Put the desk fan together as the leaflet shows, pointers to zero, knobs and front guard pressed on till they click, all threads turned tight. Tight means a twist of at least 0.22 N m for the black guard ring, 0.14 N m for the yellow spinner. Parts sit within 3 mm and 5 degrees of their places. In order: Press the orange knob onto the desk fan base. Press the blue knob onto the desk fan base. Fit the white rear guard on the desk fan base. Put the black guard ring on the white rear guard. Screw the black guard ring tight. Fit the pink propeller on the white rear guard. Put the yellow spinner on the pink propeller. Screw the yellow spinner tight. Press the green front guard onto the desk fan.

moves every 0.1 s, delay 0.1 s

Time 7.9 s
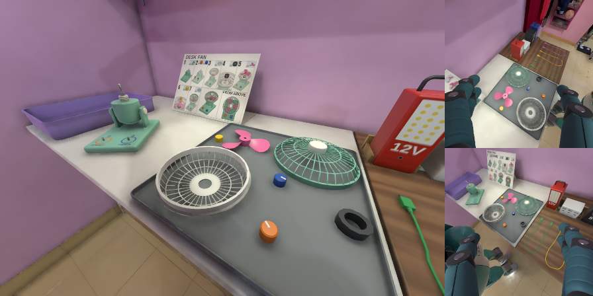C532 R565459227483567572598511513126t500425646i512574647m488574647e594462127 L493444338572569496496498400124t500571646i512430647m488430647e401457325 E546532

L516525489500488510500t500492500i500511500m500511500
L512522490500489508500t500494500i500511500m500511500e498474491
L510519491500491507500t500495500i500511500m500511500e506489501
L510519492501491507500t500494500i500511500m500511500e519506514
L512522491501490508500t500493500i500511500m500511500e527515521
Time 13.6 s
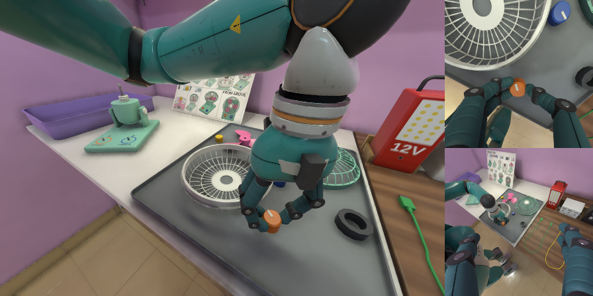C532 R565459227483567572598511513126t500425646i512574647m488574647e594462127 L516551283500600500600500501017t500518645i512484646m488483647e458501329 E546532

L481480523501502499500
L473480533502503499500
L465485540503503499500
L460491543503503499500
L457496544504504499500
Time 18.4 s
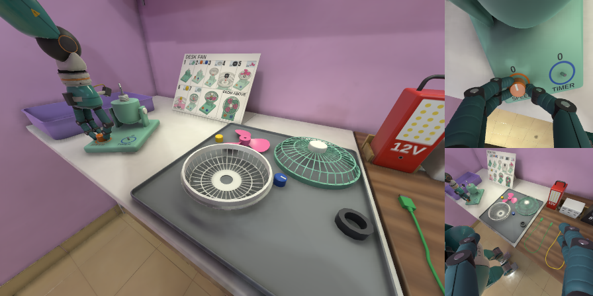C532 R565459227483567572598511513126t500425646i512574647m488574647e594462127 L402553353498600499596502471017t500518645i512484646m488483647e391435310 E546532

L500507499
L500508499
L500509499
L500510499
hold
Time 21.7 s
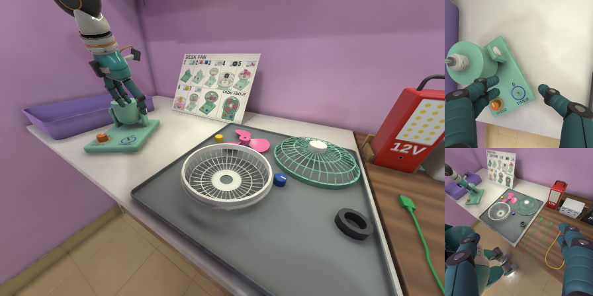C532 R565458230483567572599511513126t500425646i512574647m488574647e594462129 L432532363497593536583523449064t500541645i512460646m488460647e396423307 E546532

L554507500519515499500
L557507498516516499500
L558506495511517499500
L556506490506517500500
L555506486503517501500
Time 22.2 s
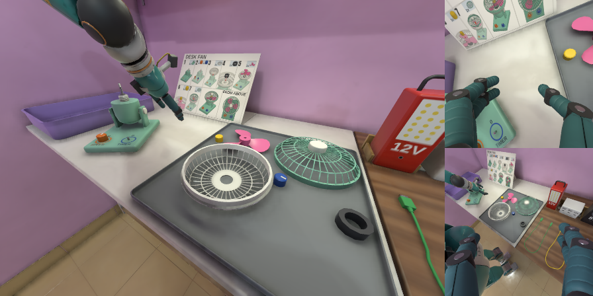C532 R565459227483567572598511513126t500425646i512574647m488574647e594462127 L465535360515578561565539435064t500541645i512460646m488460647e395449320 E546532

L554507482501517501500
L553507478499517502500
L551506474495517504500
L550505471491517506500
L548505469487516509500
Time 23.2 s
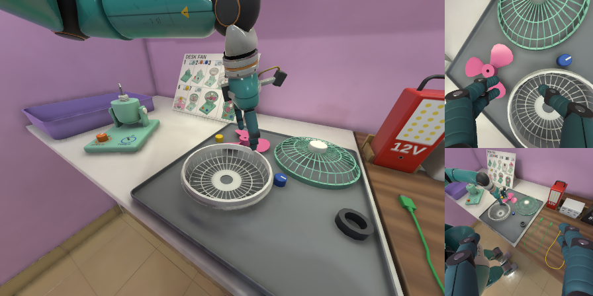C532 R565459227483567572599511513126t500425646i512574647m488574647e594462127 L516542330518596519509518402064t500541645i512460646m488460647e432483336 E546532

L529508465490511512500e553506497
L523508472493509508500e540507494
L514507482496506505500
L507503490498503502500
L503502496
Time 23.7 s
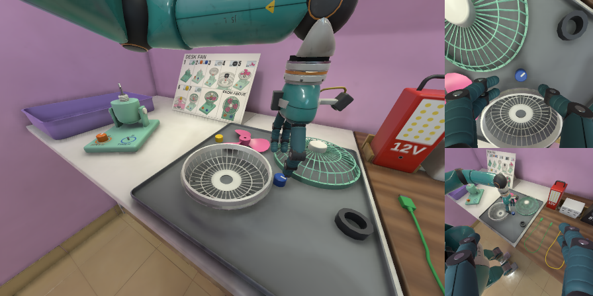C532 R565458230483567572599511513126t500425646i512574647m488574647e594462129 L530546314500600500487500401064t500541645i512460646m488460647e459487336 E546532

hold
hold
L500503501t500498500i500502500m500502500
L499507501t500495500i500505500m500505500
L499511500
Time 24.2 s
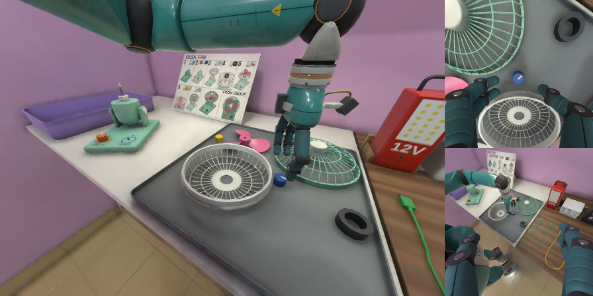C532 R565459227483567572598511513126t500425646i512574647m488574647e594462127 L530548311500600500486500401061t500539645i512461646m488461647e459488334 E546532

L500513500t500495500i500505500m500505500
L500514501t500495500i500505500m500505500
L500515501t500495500i500505500m500505500
L500514500t500495500i500505500m500505500
L500513499t500495500i500505500m500505500
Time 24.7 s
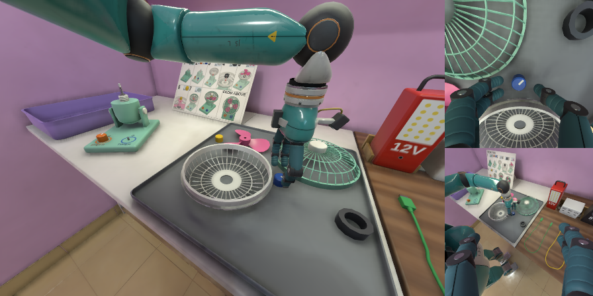C532 R565459227483567572598511513126t500425646i512574647m488574647e594462127 L530555311500600500486500401047t500532645i512468647m488469647e459492333 E546532

L500510500t500495500i500505500m500506500
L500507500t500495500i500505500m500506500
Lt500495500i500505500m500506500
Lt500495500i500505500m500506500
Lt500495500i500505500m500506500
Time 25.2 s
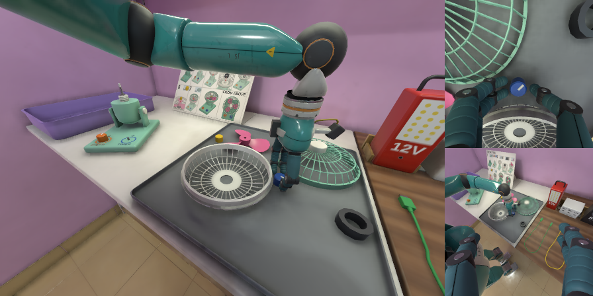C532 R565459227483567572598511513126t500425646i512574647m488574647e594462127 L531558311500600500486500401032t500525645i512475647m488477647e459493332 E546532

Lt500495500i500505500m500506500
Lt500496500i500505500m500506500
Lt500496500i500505500m500506500
L500498501t500501500i500505500m500501499
L500495500t500501500i500505500
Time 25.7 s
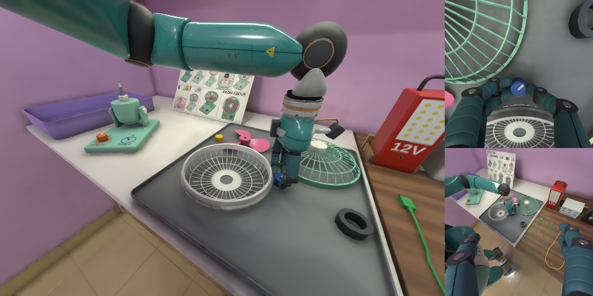C532 R565459227483567572598511513126t500425646i512574647m488574647e594462127 L530558311500600500486500401022t500521646i512482647m488482647e459493332 E546532

L500490500i500505500m500500499
L500486500t500494498i500503499m500505499
L500486500t500484494i500508496m500512496
L500489500t500480492i500512495m500515495
L500494500i500512495
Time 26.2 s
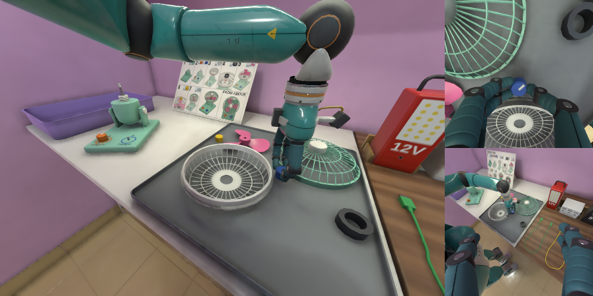C532 R565459227483567572598511513126t500425646i512574647m488574647e594462127 L530552311500600500486500401019t500520645i512484646m488484646e459491333 E546532

hold
hold
L500495501
L498489502501498500500
L492479506503494498500
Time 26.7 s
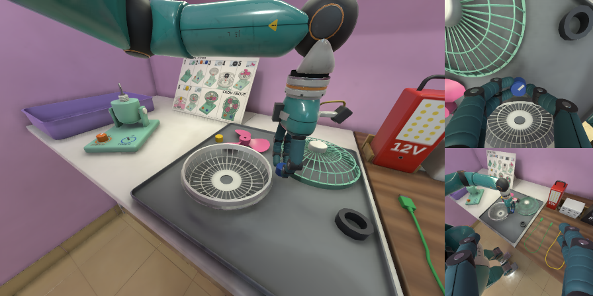C532 R565459227483567572598511513126t500425646i512574647m488574647e594462127 L530549312500600500488500401018t500519645i512484646m488484646e459489334 E546532

L484473512505489496500
L473474521509481493500
L463481527514474489500t500482493i500513495m500515494
L455491531518469486500
L450500532519466484500t500480492i500515494m500517494
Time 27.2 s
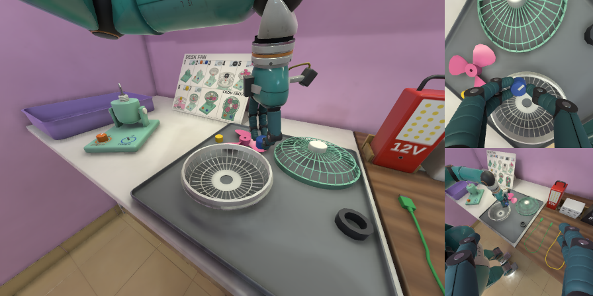C532 R565459227483567572598511513126t500425646i512574647m488574647e594462127 L514538324512596525528520406018t500519645i512484646m488484646e437480337 E546532

L448504531516465485500t500478490i500517493m500519492
L447505530512465486500t500477489i500518492
L446506529507464488500m500520491
L445506527502465490500
L444505525498465490500t500479491i500516494m500518493
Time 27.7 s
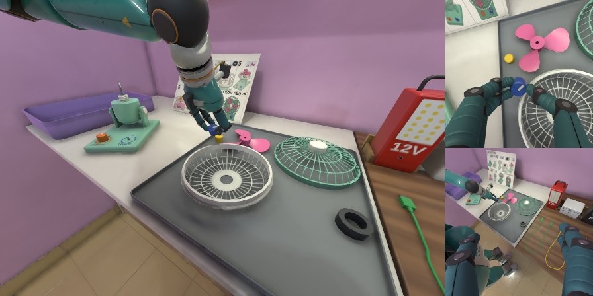C532 R565459227483567572598511513126t500425646i512574647m488574647e594462127 L485540341508586550583522449017t500519645i512484646m488484646e410473331 E546532

L443505522497465490500t500480491i500515494m500517493
L442504519494465491500t500484494i500512496m500514495
L441504518491465491500
L439504516486464491500t500483493i500513495m500515494
L439504513481465490500t500484493i500512495m500514494
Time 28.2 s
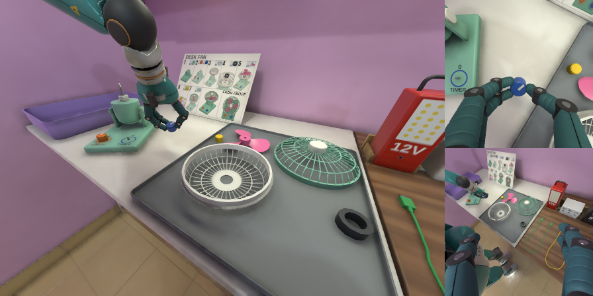C532 R565459227483567572598511513126t500425646i512574647m488574647e594462127 L453543351493593537599503511018t500519645i512484646m488484646e395447319 E546532

L443503511480467489500t500481492i500514494m500516493
L448503509482469490500t500479491i500516494m500518493e497475484
L453505507484472492500t500481492i500514495m500516494
L460507505486477493500t500483493i500512495m500514494
L470508503490483496500t500484494m500514495
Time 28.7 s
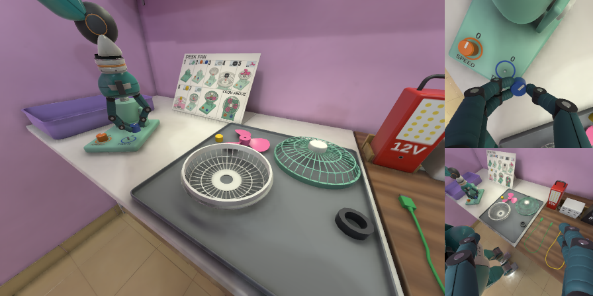C532 R565458227483567572598511513126t500425646i512574647m488574647e594462127 L427545354498600506582499558018t500519645i512484646m488484646e394434312 E546532

L483507500494490498500
L493505499i500512496
L498502500499499500500
hold
hold
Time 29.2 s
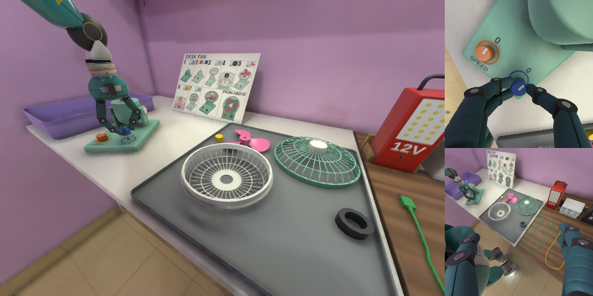C532 R565458227483567572598511513126t500425646i512574647m488574647e594462127 L421548355501600497573501568018t500519645i512484646m488484646e393435312 E546532

hold
L501502499500499500500
L501503499
L501504499500499500500
L500505499500499500500
L500505499
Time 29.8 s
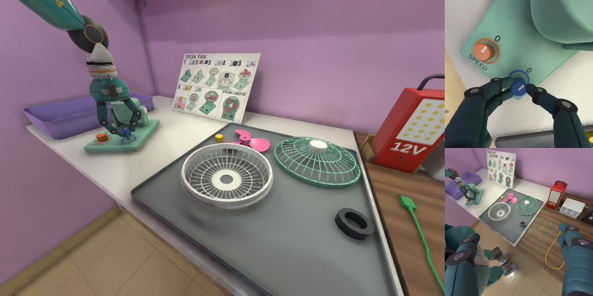C532 R565458227483567572598511513126t500425646i512574647m488574647e594462127 L421549354501600497572501569018t500519645i512484646m488484646e393436312 E546532

L500505500
L500505500
L500505500
L500505500
L500505500
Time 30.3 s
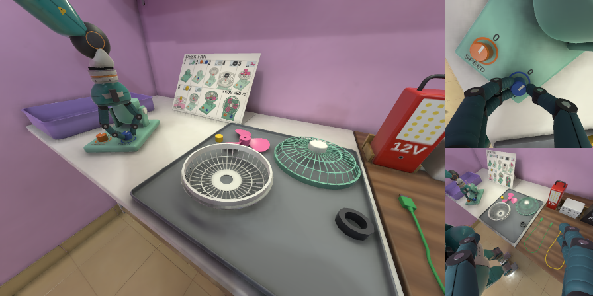C532 R565458227483567572598511513126t500425646i512574647m488574647e594462127 L421552354501600497572501569018t500519645i512484646m488484646e393438313 E546532

L500504500
L500503499
L500500500t500480491i500515494m500517493
hold
hold
hold
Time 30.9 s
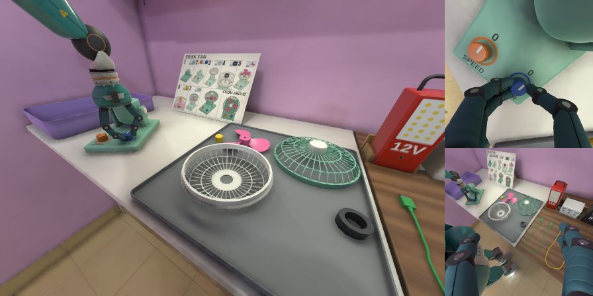C532 R565458227483567572598511513126t500425646i512574647m488574647e594462127 L421553354501600497572501569018t500519645i512484646m488484646e393439314 E546532

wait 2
L500502499500499500500t500484494i500512496m500515494
L500505499500498500500
L500507499t500483493i500513495
L500509499t500480492i500515494m500517493
L500510500t500478490i500516493m500519492
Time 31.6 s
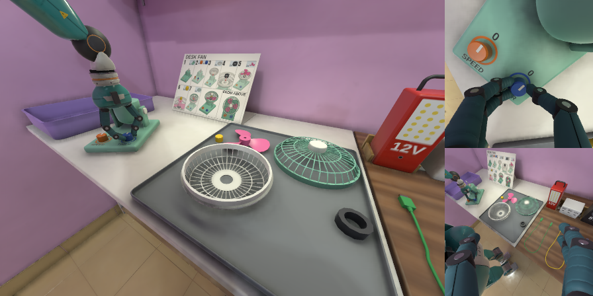C532 R565458230483567572598511513126t500425646i512574647m488574647e594462129 L421553357501600498571501571018t500519645i512484646m488485646e393439317 E546532

L500510499t500476489i500517493
L500509499
hold
L500506499
L500503499
L500500499
L500498499
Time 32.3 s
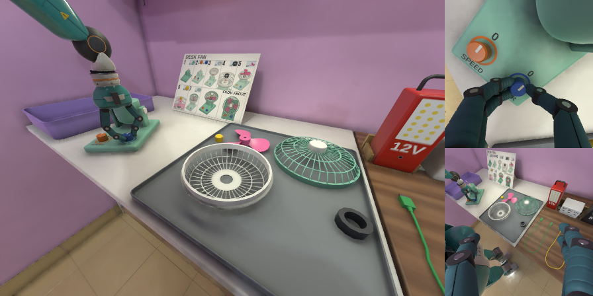C532 R565458230483567572598511513126t500425646i512574647m488574647e594462130 L421553357501600498571501571017t500518644i512484646m488484646e393439317 E546532

L500498499
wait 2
Lt500488495i500509497m500510497
L500499499t500499500i500501500m500501500
Lt500501500i500499500m500499500
Lt500502500i500497500m500497500
Lt500503500i500496500m500496500
Lt500508500i500490500m500490500
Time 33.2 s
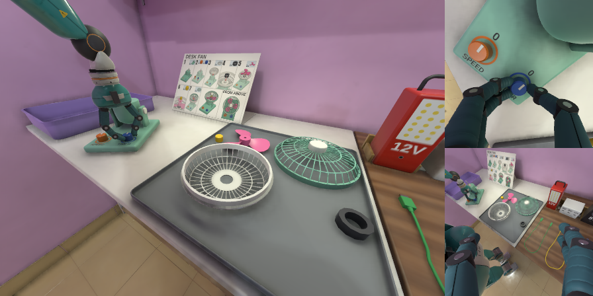C532 R565458227483567572599511513126t500425646i512574647m488574647e594462127 L421553354501600497571501571022t500521645i512482646m488483646e393439314 E546532

Lt500512500i500488500m500488500
Lt500508500
L501496499501500500500m500494500
L503492497502501500500
L509488489506506501500
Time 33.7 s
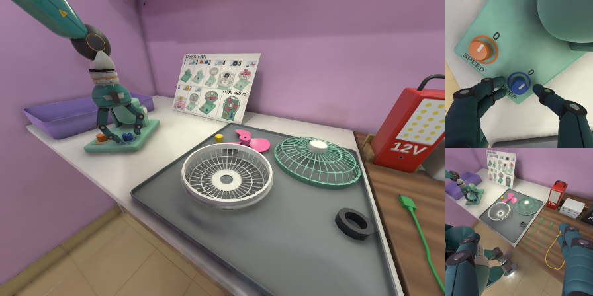C532 R565458227483567572598511513126t500425646i512574647m488574647e594462127 L421552354501600498571501571045t500532645i512470646m488470646e393437313 E546532

L516486480511511502500
L527488470512517502500
L535492463511522503500e509485496
L542495462505525502500e506496502
L547496464498527501500
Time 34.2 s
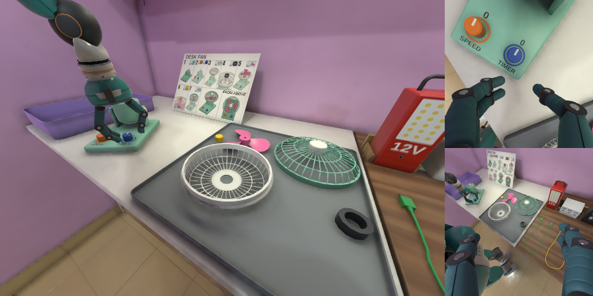C532 R565458230483567572599511513126t500425646i512574647m488574647e594462129 L434546342499599517588493546045t500532645i512469646m488470646e396428312 E546532

L549497469493528496500
L549497473490527490500
L543498479491524483500
L535499485494519477500
L529499490496516475500
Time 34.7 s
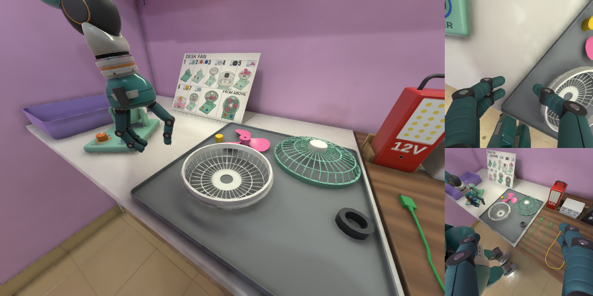C532 R565458227483567572599511513126t500425646i512574647m488574647e595462127 L460544325521598500598479502045t500532645i512469646m488470646e395434313 E546532

L523499494498512479500
L517500497500508483500
L515501498501507485500
L514501498501507486500
L513501497501506488500
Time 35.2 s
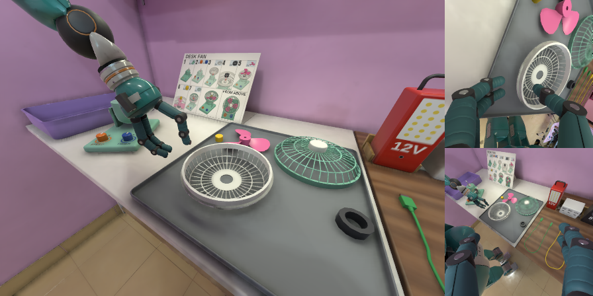C532 R565458227483567572598511513126t500425646i512574647m488574647e595462127 L471544321553584491583446485045t500532645i512469646m488469646e393438314 E546532

L511501497501505491500
L508500499501503494500
L504500499
hold
hold
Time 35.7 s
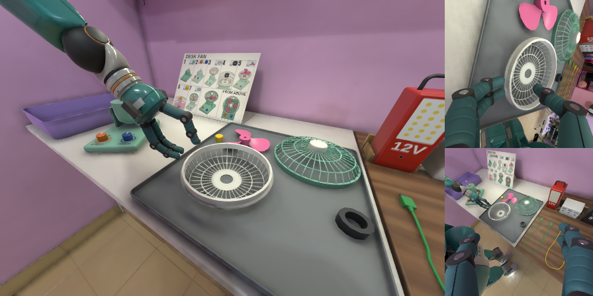C532 R565458227483567572598511513126t500425646i512574647m488574647e595462127 L476544320562577488575437480045t500532645i512469646m488469646e393441315 E546532

Lt500499500m500501500
L498503499t500495500i500504500m500505500
L496506499
L495509498500499501500t500495500i500504500m500505500
L496512497t500495500i500504500m500505500
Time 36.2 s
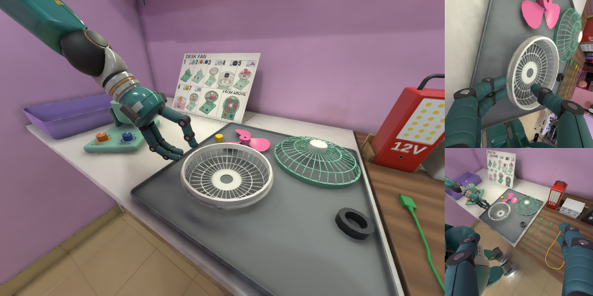C532 R565458227483567572598511513126t500425646i512574647m488574647e595462127 L475545320562577488575437480038t500528645i512472646m488473646e392442315 E546532

L498514497500499500500t500495500i500504500m500505500
L500514498t500495500i500504500m500505500
L501514499t500495500i500504500m500505500
L502512499t500495500i500504500m500505500
L503509499t500495500i500504500m500505500
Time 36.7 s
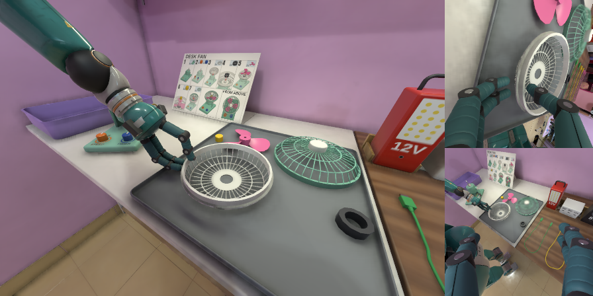C532 R565458227483567572598511513126t500425646i512574647m488574647e595462127 L475553319562577489575437481025t500521645i512478646m488480646e394447318 E546532

L503506499t500495500i500504500m500505500
L502503500t500495500i500504500m500505500
L501501500t500495500i500504500m500505500
Lt500495500i500504500m500505500
Lt500495500i500504500m500505500
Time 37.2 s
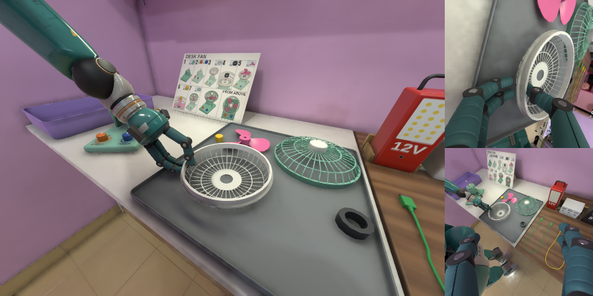C532 R565458227483567572598511513126t500425646i512574647m488574647e594462127 L476555318562578489575437481012t500514645i512483646m488487647e394450319 E546532

Lt500499500i500504500m500505500
Lt500501500i500504500m500505500
Li500504501m500500499
Li500504501m500499500
L500498500i500505500
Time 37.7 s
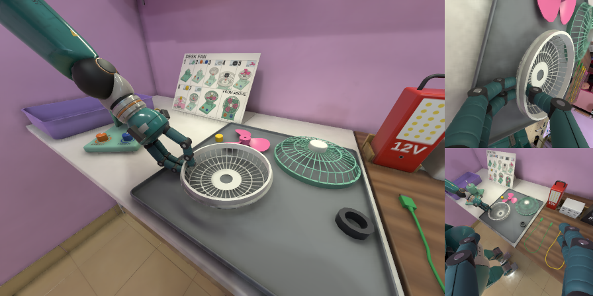C532 R565458227483567572598511513126t500425646i512574647m488574647e595462127 L476555318562578489575437481006t500513646i512489647m488491646e394450319 E546532

L500494500i500506500
L500490500t500496498i500503498m500502499
L500487500t500488495i500508496m500509496
L500486500t500481491i500513493m500514493
L501488500t500480490i500515493m500516493
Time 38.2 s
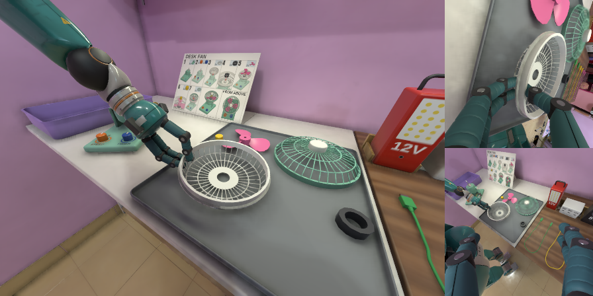C532 R565458227483567572598511513126t500425646i512574647m488574647e595462127 L475550318562578489575437481000t500509644i512493646m488492646e393446317 E546532

L501493499t500483491i500515493m500515493
hold
L500500500
hold
hold
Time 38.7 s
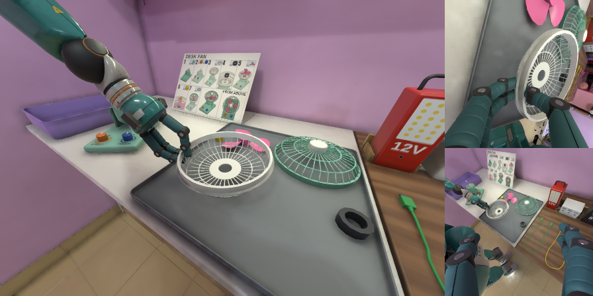C532 R565458227483567572598511513126t500425646i512574647m488574647e595462127 L475548318562578489576437481000t500508644i512494646m488493645e393444316 E546532

hold
hold
L501499500
L502499500
hold
hold
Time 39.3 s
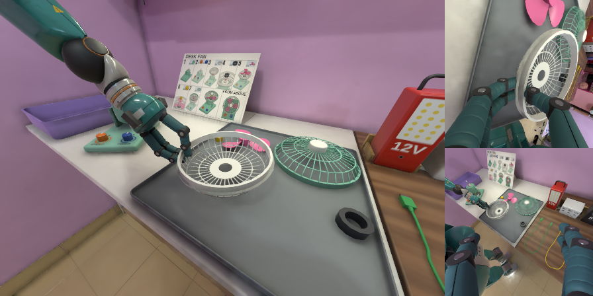C532 R565458227483567572598511513126t500425646i512574647m488574647e595462127 L476548318562578489575437481000t500508644i512494646m488493645e393444316 E546532

hold
L499497502500499500500
L497494506500498500500
L492488515500496500500
L485483524500494500500
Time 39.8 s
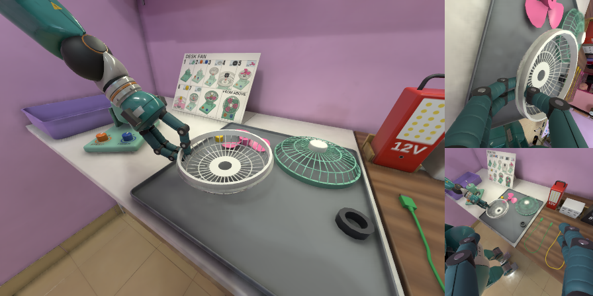C532 R565458227483567572598511513126t500425646i512574647m488574647e595462127 L475547320562578490576437482000t500508644i512494646m488493645e393443315 E546532

L479479532499492501500
L474478538499491502500
L470477539499490502500
L468476539499489502500
L466476536499489501500
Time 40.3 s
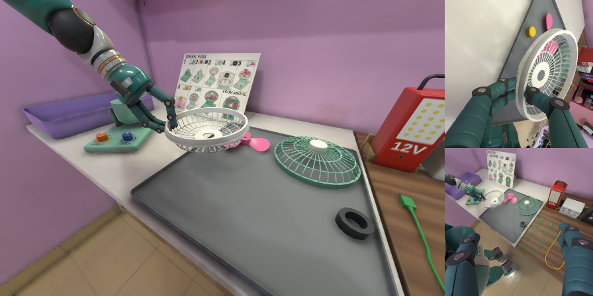C532 R565458227483567572598511513126t500425646i512574647m488574647e595462127 L463536337560580498579440494000t500508644i512494646m488493645e389434306 E546532

L464476534499489501500
L461476531499489500500
L460476529500489500500
L458475527500488500500
L456476523500488500500
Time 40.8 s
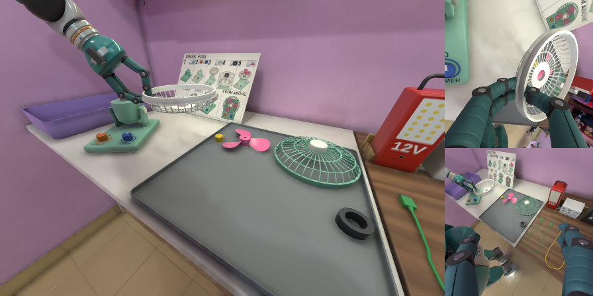C532 R565458227483567572598511513126t500425646i512574647m488574647e595462127 L441521357558581511580441514000t500508644i512494646m488493645e385426296 E546532

L454476520500488500500
L454476518500489500500
L452476515500489500500
L451478512500489500500
L451482509501489500500
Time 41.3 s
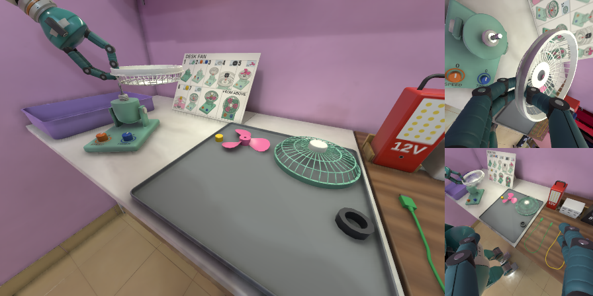C532 R565458227483567572598511513126t500425646i512574647m488574647e595462127 L418509367555581522575441529000t500508644i512494646m488493645e384423290 E546532

L452488507501489500500t500485492m500515493
L456502505500490500500
L463517503500492500500
L475527501500495500500
L486530500500497500500
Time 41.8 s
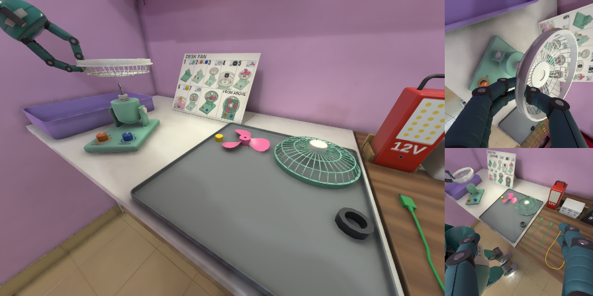C532 R565458230483567572598511513126t500425646i512574647m488574647e594462129 L392509373549581532568441543000t500508644i512494645m488494645e381426292 E546532

L494524500
L498514500
L500507500
hold
hold
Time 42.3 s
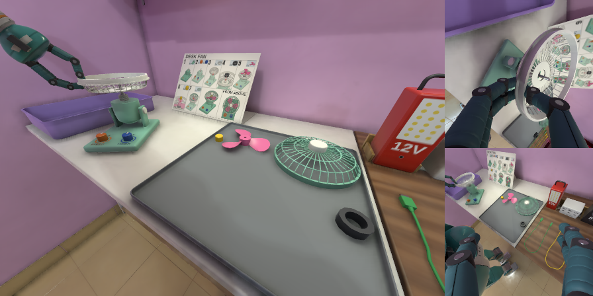C532 R565458227483567572598511513126t500425646i512574647m488574647e595462127 L389518371549581533567441544000t500508644i512494645m488494645e381430292 E546532

hold
L502500499500500501500
L504502498
L503505498
L502508499
